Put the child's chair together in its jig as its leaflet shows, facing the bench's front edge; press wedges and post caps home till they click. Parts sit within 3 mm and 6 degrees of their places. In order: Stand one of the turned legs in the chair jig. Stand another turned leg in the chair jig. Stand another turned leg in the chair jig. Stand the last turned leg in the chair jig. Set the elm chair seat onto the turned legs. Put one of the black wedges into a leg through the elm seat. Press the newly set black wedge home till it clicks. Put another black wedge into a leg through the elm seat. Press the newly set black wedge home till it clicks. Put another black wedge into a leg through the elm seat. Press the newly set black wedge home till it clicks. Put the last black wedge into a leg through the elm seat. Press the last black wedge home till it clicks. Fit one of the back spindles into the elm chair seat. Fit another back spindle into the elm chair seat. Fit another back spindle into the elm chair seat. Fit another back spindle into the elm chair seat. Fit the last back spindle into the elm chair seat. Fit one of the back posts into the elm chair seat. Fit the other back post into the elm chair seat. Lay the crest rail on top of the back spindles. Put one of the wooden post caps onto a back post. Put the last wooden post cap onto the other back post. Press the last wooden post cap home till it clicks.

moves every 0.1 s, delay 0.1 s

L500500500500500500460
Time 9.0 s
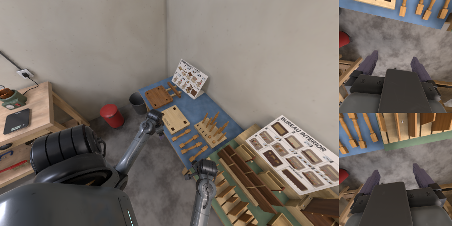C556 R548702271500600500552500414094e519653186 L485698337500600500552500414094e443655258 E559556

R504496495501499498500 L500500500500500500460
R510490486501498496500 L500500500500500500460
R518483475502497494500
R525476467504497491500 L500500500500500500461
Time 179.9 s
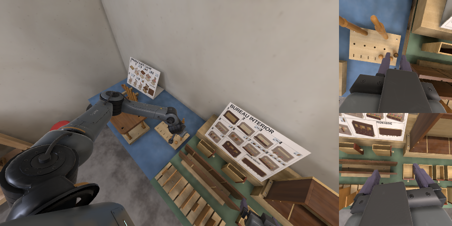C557 R595657231545580540581482444094e515654152 L529701336527593526570500429030e441609331 E546557

L502510504
hold
hold
hold
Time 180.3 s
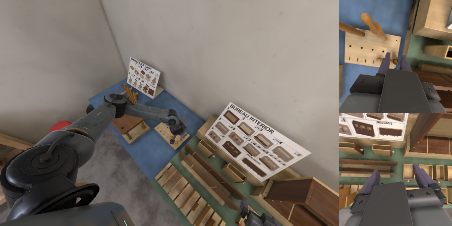C557 R595656231545580540581483444094e515654152 L530706338527593526570500428030e442611330 E546557

hold
L500500500500500500470
hold
hold
hold
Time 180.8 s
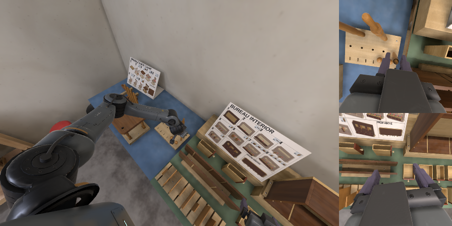C557 R595656231545580540581483444094e515654152 L530706338527593526570500428029e442611330 E546557

hold
hold
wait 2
L500487500
L499472500
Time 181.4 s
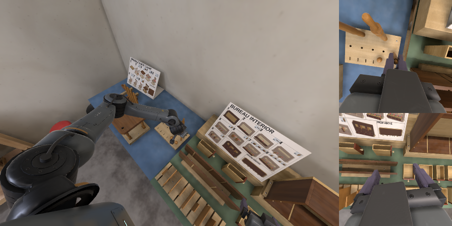C557 R595656231545580540581483444094e515654152 L530706338527593526570500428014e442611330 E546557

L493457499
L487448496e485477510
L482443495e483473510
L481442494e484473509
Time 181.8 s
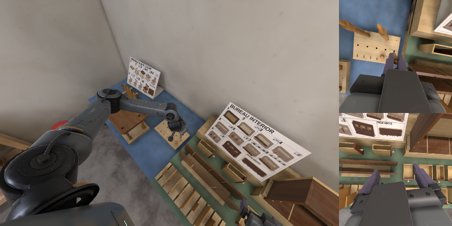C557 R595656231545580540581483444094e514654152 L527689337527593526570500428014e437604333 E546557

L480442494e485473508
L478442496e486464508
L471448504e475457506
L463457514e461459500
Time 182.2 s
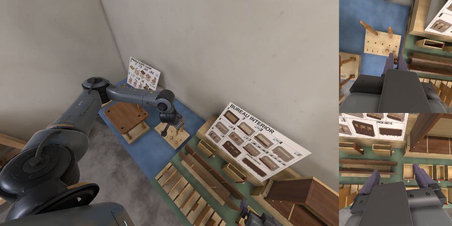C557 R595656231545580540581483444094e514654152 L518663334528592527570500428014e430590337 E546557

L455473523e450470491
L451487531e445482483
L450495536e445486478
L450497538e449490474
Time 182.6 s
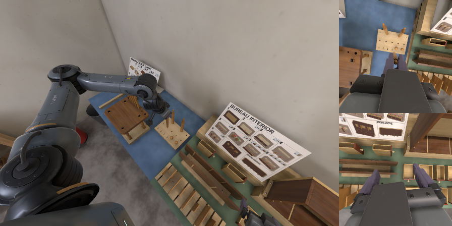C557 R595657231545580540581483444094e514654152 L500650344527593526570500428014e409577333 E546557

L450497538
L450498537
L451497538
L451498537
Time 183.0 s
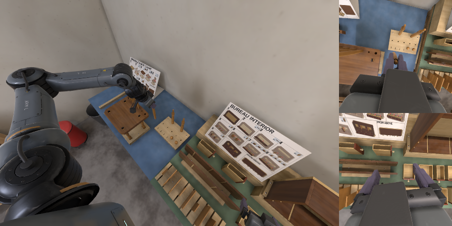C557 R595656231545580540581483444094e514654152 L477649360527593526570500428014e389572322 E546557

L454500534
L460502530
L472506523
L483511515
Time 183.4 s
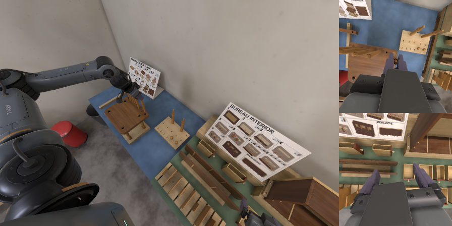C557 R595657231545580540581483444094e514654152 L458649375527593526570500428014e381569314 E546557

L491510509
L495507506
hold
hold
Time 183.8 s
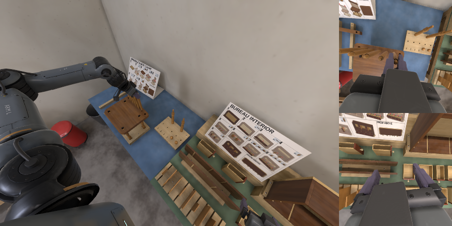C557 R595656231545580540581483444094e515654152 L452653380527593526570500428014e381569314 E546557

L500500500
hold
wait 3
L499501499
L498502498
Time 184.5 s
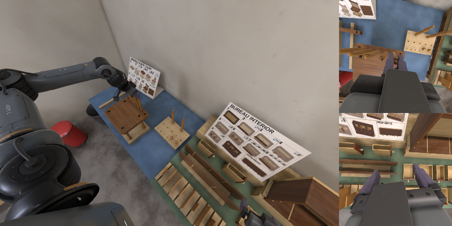C557 R595656231545580540581483444094e515654152 L452653380527593526570500428014e381569314 E546557

L498504498
L499505499
L500505500
L501505501
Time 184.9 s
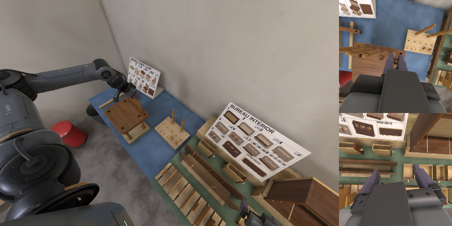C557 R595656231545580540581483444094e515654152 L451655380527593526570500428014e380569314 E546557

L500505500
L500505500
L500506500
L500506500
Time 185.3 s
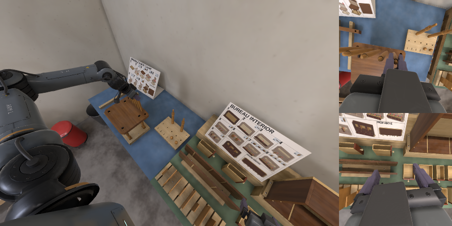C557 R595656231545580540581483444094e515654152 L451658380527593526570500428014e381569314 E546557

hold
hold
hold
L500500500
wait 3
L500500500500500500516
hold
hold
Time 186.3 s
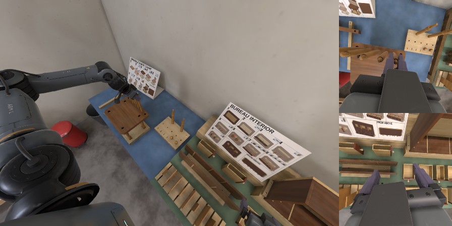C557 R595656231545580540581483444094e515654152 L452658380527593526570500428014e381569315 E546557

hold
hold
hold
hold
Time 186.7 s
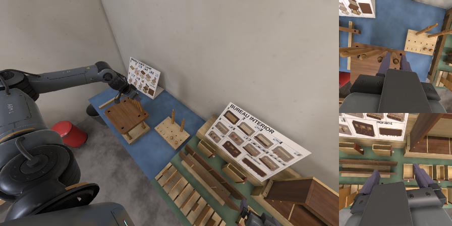C557 R595656231545580540581483444094e515654152 L452658380527593526570500428030e381569315 E546557

hold
hold
hold
hold
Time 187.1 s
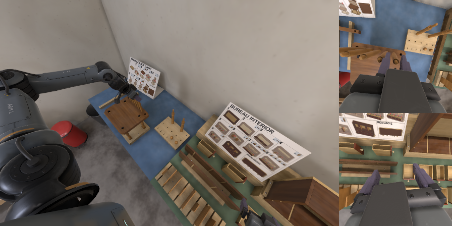C557 R595656231545580540581483444094e515654152 L452658380527593526570500428030e381569315 E546557

L493493493500500500497
L486486486500500500497
L485480479
L493479475
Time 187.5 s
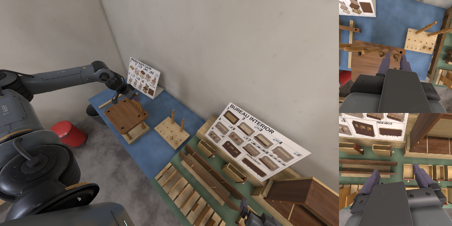C557 R595656231545580540581483444094e514654152 L449655377527593526570500428030e378567311 E546557

L517489475
L542503477
L555514484
L556520491
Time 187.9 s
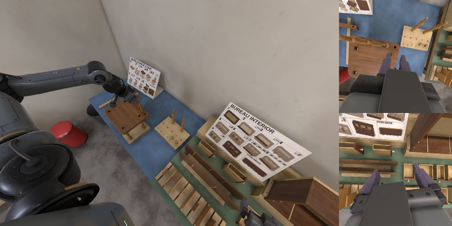C557 R595657231545580540581483444094e515654152 L455651366527593526570500428027e377566310 E546557

L553524499
L552527505
L550531510
L548532513
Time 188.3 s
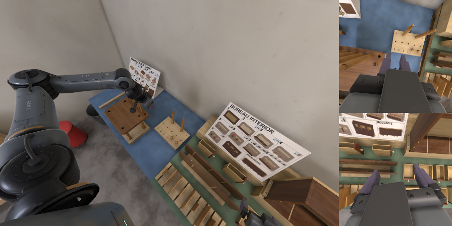C557 R595656231545580540581483444094e515654152 L479661365527593526570500428027e393576325 E546557

L547532515e548523520
L546533516e548521516
L542533516e545521511
L535534514e542520507
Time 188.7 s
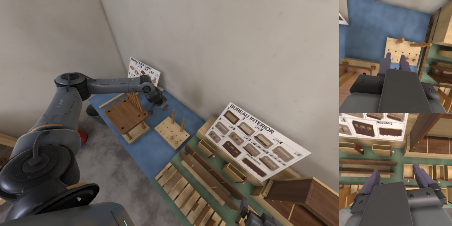C557 R595657231545580540581482444094e515654152 L500676372527593526570500428027e414587334 E546557

L524532512
L514529511
L507525509
L505519506
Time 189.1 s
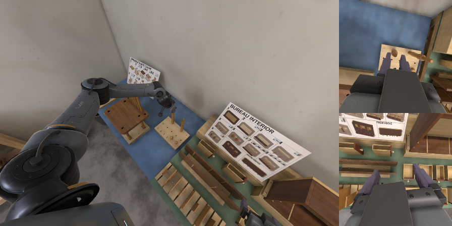C557 R595656231545580540581482444094e515654152 L512690377527593526570500428027e429595335 E546557

L503509503
L500503501
hold
hold
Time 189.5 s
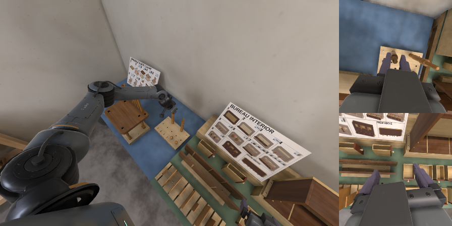C557 R595656231545580540581483444094e515654152 L513695378527593526570500428027e432597335 E546557

hold
hold
hold
L500500500500500500473
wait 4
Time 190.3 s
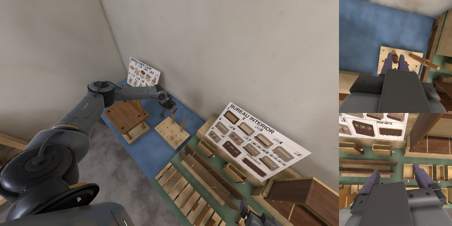C557 R595656231545580540581483444094e515654152 L513695379527593526570500428013e432597335 E546557

hold
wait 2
L500486500
L498471500
L488457502
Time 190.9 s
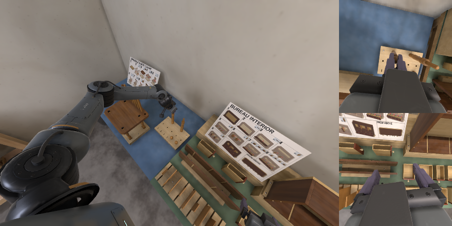C557 R595656231545580540581483444094e514654152 L513693378527593526570500428011e431596335 E546557

L477450503
L471446503e467472499
L468446503e466473496
L464449507e467477493
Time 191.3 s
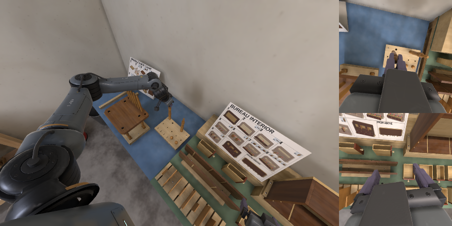C557 R595656231545580540581483444094e514654152 L505672379527593527570500428011e420586335 E546557

L460454513e468478491
L455462520
L452470526
L450478531
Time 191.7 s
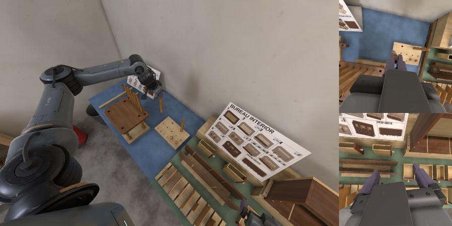C557 R595656231545580540581483444094e514654152 L488652384527593526570500428011e405577331 E546557

L449484534
L449487536
L449487536
L449487536
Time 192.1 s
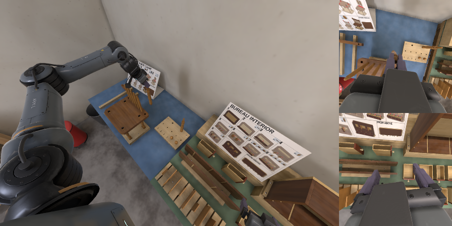C557 R595656231545580540581483444094e514654152 L465644399527593526570500428011e397574327 E546557

L449487535
L448488532
L447490527
L448495513
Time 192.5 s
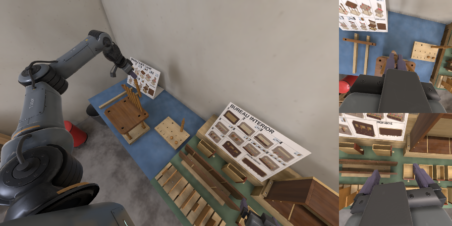C557 R595656231545580540581483444094e514654152 L442638414527593526570499428011e398573328 E546557

L452499498
L463504492
L476507492
L490509495
